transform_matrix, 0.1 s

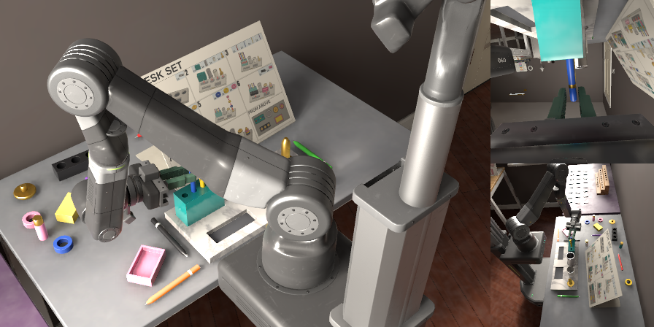R 393 38 952, -15 -98 -13, 99 -15 0, 20. Base. Camera -517 577 1926, 59 -45 -67, -62 -78 -2
matrix: 0.018 0.989 -0.150 0.393 0.128 -0.151 -0.980 0.038 -0.992 -0.001 -0.129 0.952; gripper: 0.020
base: 0.000 0.000 0.000

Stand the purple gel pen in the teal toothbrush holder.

matrix: 0.019 0.989 -0.150 0.394 0.129 -0.151 -0.980 0.048 -0.991 0.000 -0.130 0.953
